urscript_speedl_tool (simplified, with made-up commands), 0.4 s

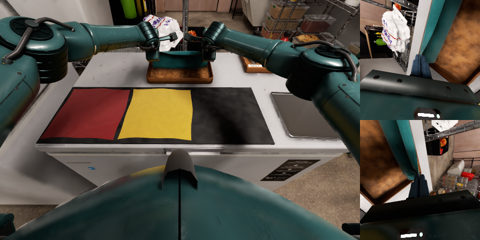R 113 357 664, 2 66 75, 0 -75 66, 2. L -106 356 666, 0 65 76, 0 76 -65, 2. Base. Head 0 52. Camera 1297, 0 79 61, 100 0 0

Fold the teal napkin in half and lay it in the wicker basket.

right: speedl(in_tool([0.000, -0.054, -0.002, 0.12, 0.01, -0.01]), a=5)
right: rq_move(243)
left: speedl(in_tool([0.001, 0.054, -0.003, -0.11, 0.00, 0.01]), a=5)
left: rq_move(255)
set_base([0.000, 0.000, 0.000])
set_head([0.00, 0.00])
